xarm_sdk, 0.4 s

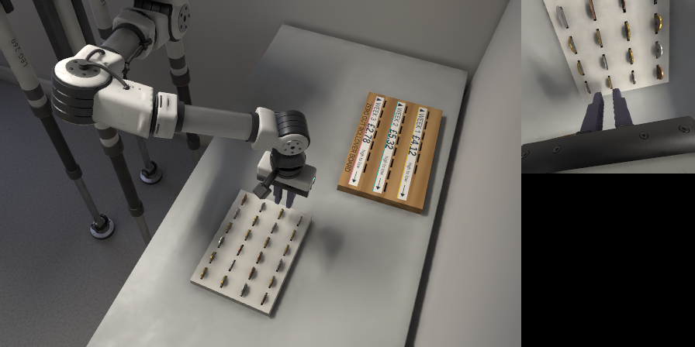R 647 -156 80, -1 -1 -100, -99 -12 1, 16. Base. Camera 897 -682 978, -30 51 -81, 86 51 0
arm.set_servo_cartesian([646.9, -156.2, 80.4, 179.6, -0.2, -83.1])
arm.set_gripper_position(120)
base.move(0.0, 0.0, 0.0)

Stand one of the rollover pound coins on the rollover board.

arm.set_servo_cartesian([644.5, -156.5, 67.2, 179.6, -0.3, -82.8])
base.move(0.0, -0.2, 0.0)
